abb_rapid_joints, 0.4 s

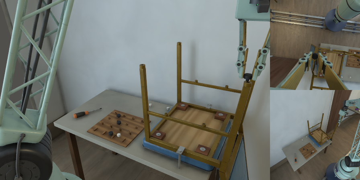R joints 84 19 98 0 64 143, 100 -688 529, 0 0 -100, 74 67 0, 25. Torso joints 46. Base. Camera -447 -189 803, 87 -20 -44, -25 -97 -6
MoveAbsJ [84.2,18.7,97.6,0.2,63.7,143.2], vmax, fine, tool0;
g_MoveTo 25.2;
Set_torso [45.6];
Set_base [0.0,0.0,0.0];

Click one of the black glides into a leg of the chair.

MoveAbsJ [83.2,20.4,95.7,0.2,64.0,144.3], vmax, fine, tool0;
g_MoveTo 0.5;
Set_base [0.2,0.1,0.0];
